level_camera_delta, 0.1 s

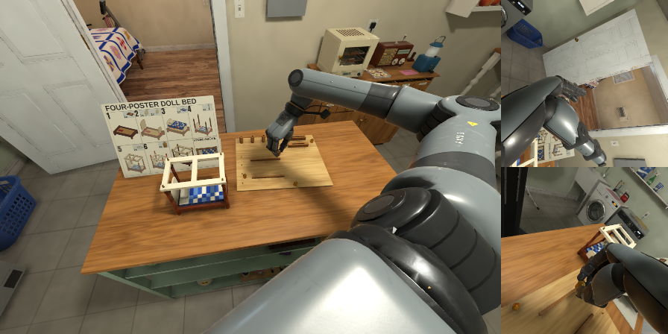R 101 484 487, 1 100 0, -83 1 -56, 3, tips 16 35 123, 25 61 125, 6 50 123, -14 43 56. L -335 30 160, 25 -13 96, 88 -38 -28, 96, tips 17 13 122, 29 -106 123, 6 -107 125, -18 -107 121. Base. Head -33 50. Camera 661, 0 76 65, 100 0 0

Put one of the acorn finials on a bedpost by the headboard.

R440484494500500501497t502514496i499488496m500498499r500499501 L500500500 B500500500 E501500
